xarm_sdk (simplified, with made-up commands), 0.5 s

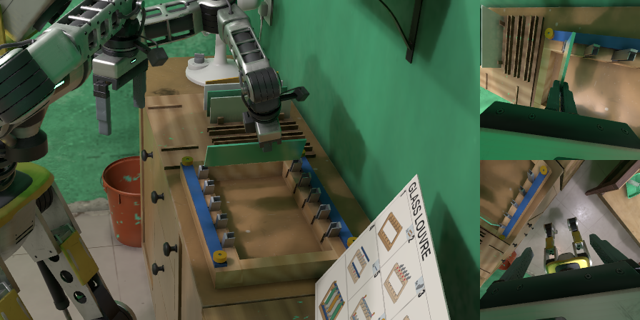R 278 -24 326, 0 0 -100, 0 -100 0, 110. L 442 306 144, -8 46 -88, 53 -73 -43, 4. Base. Camera 908 -1082 941, -31 81 -50, 92 38 5
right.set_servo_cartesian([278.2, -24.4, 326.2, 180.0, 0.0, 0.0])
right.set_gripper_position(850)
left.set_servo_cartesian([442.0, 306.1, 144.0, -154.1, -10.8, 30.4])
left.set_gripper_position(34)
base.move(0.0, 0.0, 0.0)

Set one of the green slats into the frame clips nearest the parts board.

right.set_servo_cartesian([278.0, -24.6, 326.2, 180.0, 0.0, 0.0])
left.set_servo_cartesian([437.8, 309.8, 133.2, -153.9, -10.7, 30.4])
left.set_gripper_position(0)
base.move(-0.2, 0.0, 0.0)
